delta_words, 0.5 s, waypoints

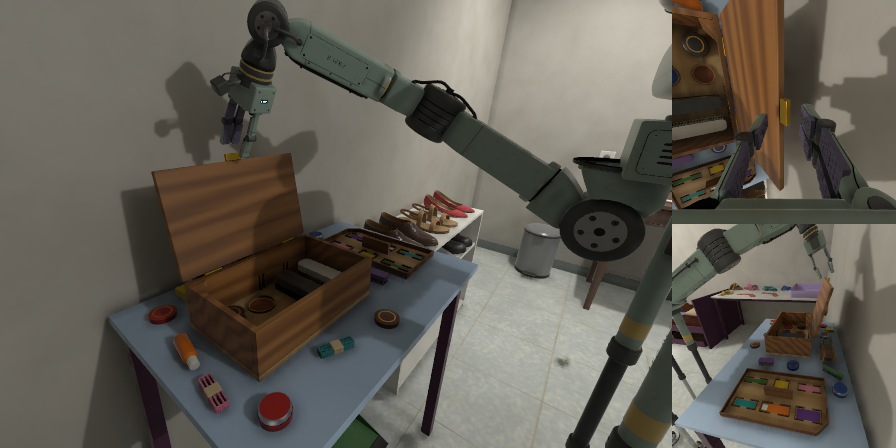R -213 89 711, -37 88 29, -70 -47 54, 42. Base. Camera 456, 1 36 93, 100 -3 0

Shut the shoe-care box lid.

R left 9 down 23 away 9 tipaway 0 close 1 B500500500
